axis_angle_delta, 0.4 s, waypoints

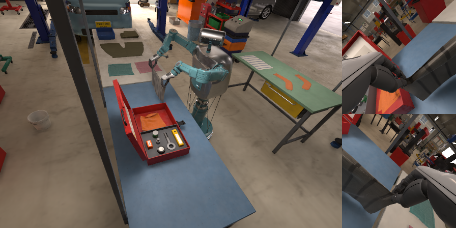R 524 -253 200, 13 1 -99, 99 2 13, 0, tips 16 37 124, 22 50 125, 5 48 125. L 518 86 200, 12 0 -99, -99 -2 -12, 0, tips 17 -40 124, 22 -52 126, 4 -44 123. Base. Camera 971 1228 1030, -32 -66 -68, -93 36 9

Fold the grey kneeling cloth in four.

right position: -1.3 -2.0 1.9; rotation: 0.00 -0.04 1.00 11.9; thumb: 0.4 3.8 -2.0; index: -0.4 -2.6 -1.5; middle: -0.1 -1.2 -0.7
left position: -8.2 -2.9 1.9; rotation: 0.02 -0.03 1.00 11.6; thumb: 0.3 -3.6 -2.0; index: -0.4 2.8 -1.5; middle: 0.1 0.7 -0.4
base: 0.0 0.0 0.0
